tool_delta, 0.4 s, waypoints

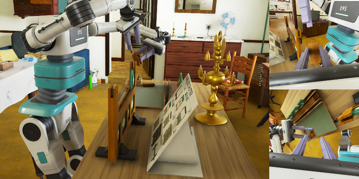R 2 195 1418, 17 82 55, -68 50 -53, 47. L 24 272 1494, -62 32 -71, -78 -23 58, 35. Base. Camera 546, 1 29 96, 100 -3 0

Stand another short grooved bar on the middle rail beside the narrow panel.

R490490532502500489500 L512498506500505499466 B500500500
